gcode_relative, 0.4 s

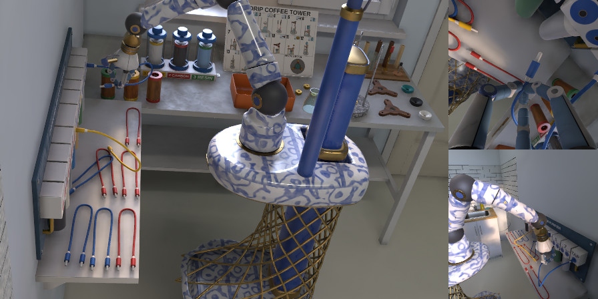R 523 -276 162, 19 -9 -98, 12 -99 12, 0, tips 0 -9 144, 4 6 142, -7 4 142. Base. Camera 508 1518 1253, -17 -79 -59, -98 11 14

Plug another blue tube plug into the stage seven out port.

G91 G1 X14.8 Y-22.9 Z22.2 A7.1 B-1.3 C-16.0 S1.2
